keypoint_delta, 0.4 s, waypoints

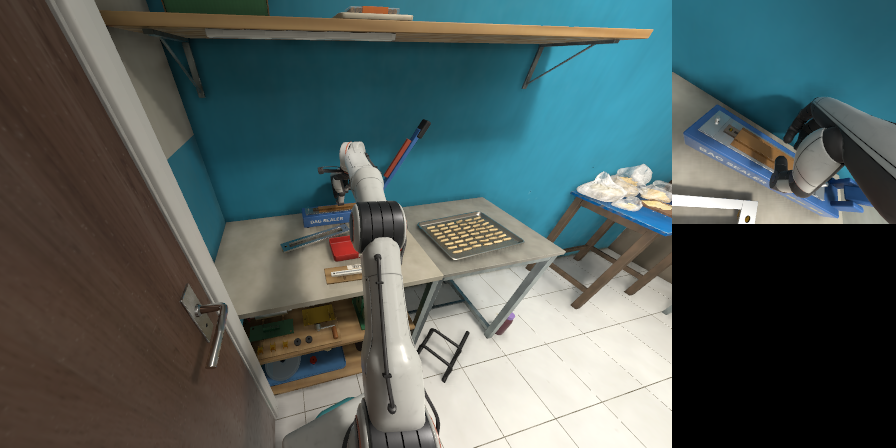R 8 522 893, -1 100 0, -20 0 98, 15, tips 24 41 155, 25 92 157, 9 62 106, -14 57 94, -30 55 84. Camera 1423, 0 59 81, 100 0 0

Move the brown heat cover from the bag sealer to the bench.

R500500500499500505501499496t500502499i501495499m500500499r500501499l500500499
